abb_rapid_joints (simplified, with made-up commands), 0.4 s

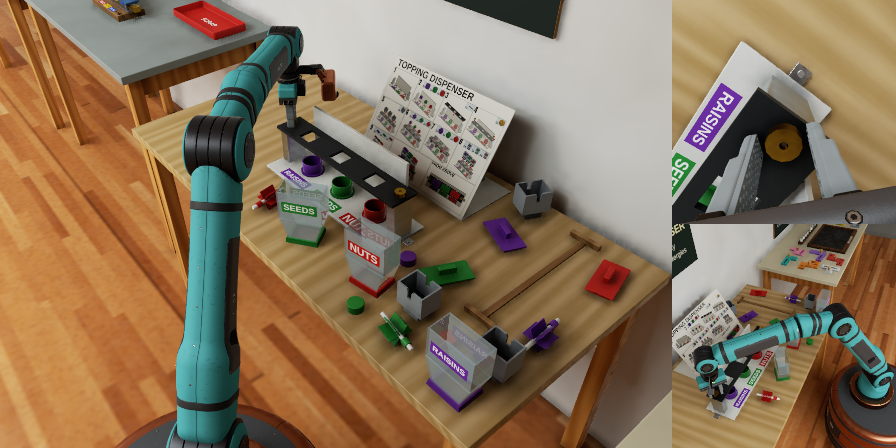R joints -47 30 68 0 82 83, 668 645 139, 0 0 -100, 59 81 0, 37. Base. Camera -52 -683 1000, 41 65 -64, 83 -56 -4
MoveAbsJ [-46.7,29.6,67.9,0.1,82.3,82.7], v10, fine, tool0;
g_MoveTo 37.2;
Set_base [0.0,0.0,0.0];

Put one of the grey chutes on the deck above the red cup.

MoveAbsJ [-46.8,29.5,66.8,0.0,83.5,83.0], v20, fine, tool0;
